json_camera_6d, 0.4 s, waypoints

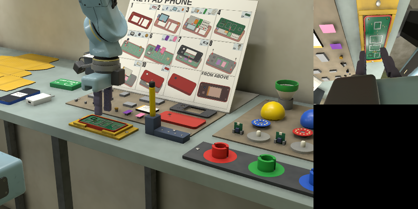R -122 4 1118, -2 96 27, -42 24 -88, 31. Base. Camera 421, -2 -94 -34
{"arm": {"position": [-0.122, 0.004, 1.118], "rotation": [0.908, 0.133, -0.398, -0.419, 0.237, -0.876], "gripper": 0.031}, "base": [0.000, 0.000, 0.000]}

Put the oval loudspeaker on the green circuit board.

{"arm": {"position": [-0.127, -0.022, 1.169], "rotation": [0.946, 0.158, 0.282, 0.278, 0.048, -0.959], "gripper": 0.020}, "base": [0.000, 0.000, 0.000]}
